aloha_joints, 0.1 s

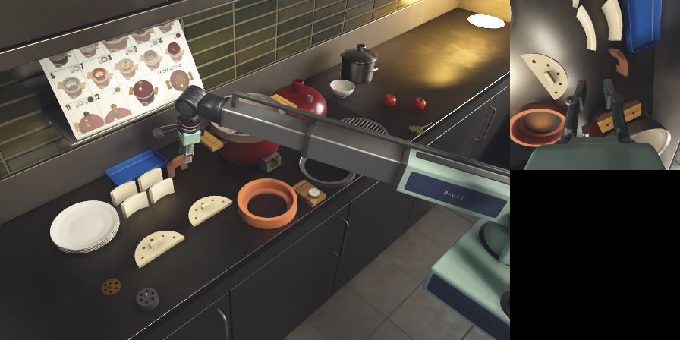R joints -27 95 216 216 -6 -81 -47, 905 403 166, 27 2 -96, 93 -27 25, 30. Torso joints 715. Base. Camera -44 955 1028, 56 -50 -65, -67 -75 0
[-0.465, 1.661, 0.216, 0.216, -0.102, -1.410, -0.826, 0.31, 0.715, 0.000, 0.000, 0.000]

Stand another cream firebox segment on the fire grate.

[-0.523, 1.612, 0.230, 0.230, -0.162, -1.320, -0.949, 0.31, 0.715, 0.000, 0.000, 0.000]
